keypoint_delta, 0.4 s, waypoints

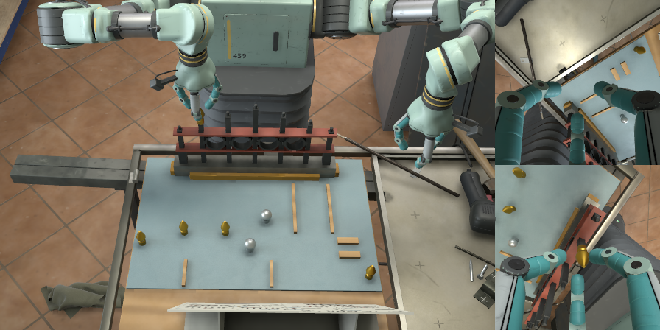R -111 916 929, 0 100 3, 1 -3 100, 32, tips 0 -24 146, 21 12 146, -21 12 146. L 370 913 794, 0 100 0, -8 0 -100, 46, tips 0 31 147, 26 -15 146, -27 -16 146. Base. Camera 1186, 0 77 64, 100 0 0

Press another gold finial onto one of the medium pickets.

R540587381500500501500501492t500500500i501500500m500500501 L500501499i500500500m500500500 B500500500
